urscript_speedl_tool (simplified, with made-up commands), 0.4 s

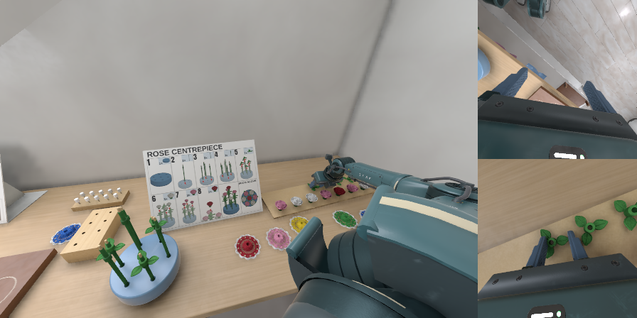R 380 498 613, -7 86 50, 99 1 13, 40. L -453 288 -89, 0 100 0, -73 0 -68, 110. Base. Head -43 30. Camera 522, 0 50 87, 100 0 0

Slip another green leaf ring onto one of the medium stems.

right: speedl(in_tool([0.010, -0.003, -0.024, 0.00, -0.01, -0.01]), a=5)
right: rq_move(252)
left: speedl(in_tool([0.000, 0.000, 0.000, 0.00, 0.00, 0.00]), a=5)
left: rq_move(0)
set_base([0.000, 0.000, 0.000])
set_head([0.00, 0.00])
